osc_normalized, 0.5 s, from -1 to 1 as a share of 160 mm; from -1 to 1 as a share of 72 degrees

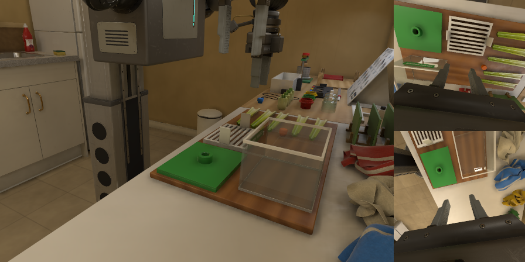R 381 -277 296, 0 0 -100, 99 -11 0, 46. L 374 -25 200, 0 0 -100, 19 98 0, 46. Base. Camera 501 -726 318, -37 86 -35, 91 40 3

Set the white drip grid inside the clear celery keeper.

[-0.269, 0.718, -0.270, 0.000, 0.000, 0.000, 0.16, -0.187, 0.356, -0.129, 0.004, 0.003, 0.663, 0.17, 0.000, 0.000, 0.000]
